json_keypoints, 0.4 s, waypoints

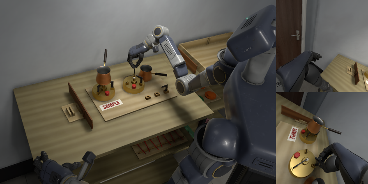R 544 -448 131, 2 1 -100, 93 36 2, 0, tips 15 40 124, 23 54 125, 6 54 125, -10 43 56, -22 41 51. L 521 311 269, 31 -72 -62, -95 -24 -20, 96, tips 15 12 123, 21 -106 124, 4 -106 125, -13 -107 122, -28 -104 102. Base. Camera 160 736 1052, 21 -72 -67, -93 -35 8
{"right": {"points": [542.2, -449.0, 251.2, 535.1, -451.3, 131.0, 553.7, -444.1, 131.4], "thumb": [14.9, 39.6, 124.0], "index": [23.2, 54.3, 125.0], "middle": [5.7, 53.8, 125.2], "ring": [-9.9, 42.8, 55.6], "little": [-21.8, 41.4, 50.7]}, "left": {"points": [483.4, 396.8, 343.2, 465.8, 296.9, 256.7, 576.0, 324.4, 280.3], "thumb": [15.0, 12.0, 123.1], "index": [21.1, -105.6, 124.2], "middle": [4.0, -106.2, 125.3], "ring": [-12.6, -106.9, 121.5], "little": [-28.1, -104.4, 102.2]}, "base": [0.0, 0.0, 0.000]}

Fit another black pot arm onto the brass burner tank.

{"right": {"points": [542.0, -448.8, 241.1, 534.6, -451.2, 120.9, 553.7, -443.8, 121.3], "thumb": [16.0, 51.8, 119.9], "index": [22.6, 48.2, 122.4], "middle": [5.4, 47.4, 122.2], "ring": [-10.0, 43.0, 55.2], "little": [-21.4, 41.4, 50.8]}, "left": {"points": [483.5, 397.0, 343.0, 465.9, 297.0, 256.6, 576.1, 324.6, 280.2]}, "base": [0.1, 0.0, 0.000]}
